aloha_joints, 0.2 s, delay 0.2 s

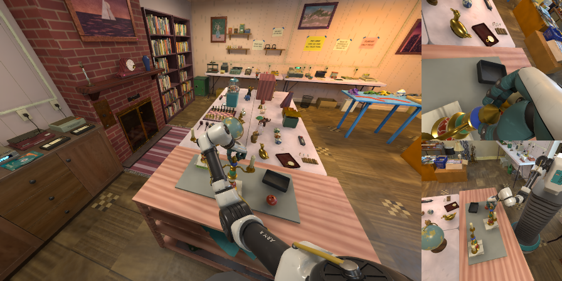R joints 39 2 83 -39 -112 67, 518 -348 1062, 1 0 -100, 6 -100 0, 25, tips 14 25 125, 24 64 126, 6 65 125, -10 40 66, -21 39 60. Torso joints 436. Base. Camera 75 -36 1556, 75 -31 -58, -38 -93 0
[0.681, 0.035, 1.446, -0.677, -1.959, 1.174, 0.26, 0.014, 0.025, 0.125, 0.024, 0.064, 0.126, 0.006, 0.065, 0.125, -0.010, 0.040, 0.066, -0.021, 0.039, 0.060, 0.436, 0.000, 0.000, 0.000]

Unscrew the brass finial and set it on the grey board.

[0.625, 0.056, 1.564, -0.587, -1.883, 0.947, 0.08, 0.015, 0.034, 0.123, 0.023, 0.057, 0.124, 0.006, 0.061, 0.125, -0.010, 0.040, 0.065, -0.021, 0.039, 0.059, 0.436, 0.000, 0.000, 0.000]
